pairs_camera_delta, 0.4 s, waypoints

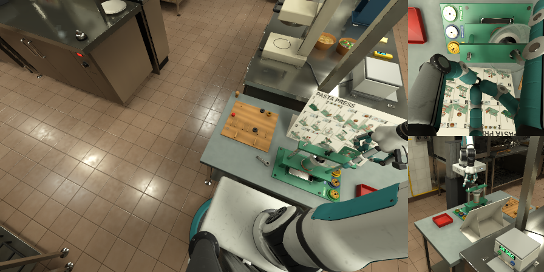R 604 63 615, 0 47 88, -22 -86 46, 10, tips 0 -12 132, 102 -33 138, 8 11 133, -8 11 132, -98 -32 142. Base. Camera 890, 0 -47 -88

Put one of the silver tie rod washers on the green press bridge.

position x=+10 y=+22 z=+13 rotation rx=-0.2 ry=-0.2 rz=-0.6 grip=-10 thumb thumb_x=+0 thumb_y=+3 thumb_z=-2 index index_x=+1 index_y=+0 index_z=+0 middle middle_x=-2 middle_y=-3 middle_z=-2 ring ring_x=+2 ring_y=-3 ring_z=-2 little little_x=-4 little_y=-1 little_z=-4 | base forward=+0 left=+0 turn_left=+0.0
